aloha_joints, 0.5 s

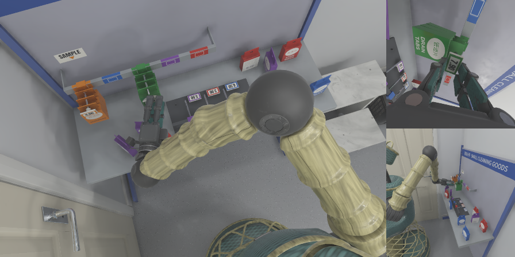R joints 140 -15 48 112 70 95 53, 699 120 226, 87 -48 -10, 10 -2 99, 27. Torso joints 506. Camera 257 143 1115, 33 -10 -94, -43 -90 -5
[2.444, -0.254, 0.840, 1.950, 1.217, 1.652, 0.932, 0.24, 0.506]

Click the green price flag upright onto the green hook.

[2.438, -0.249, 0.825, 1.932, 1.203, 1.636, 0.919, 0.00, 0.506]
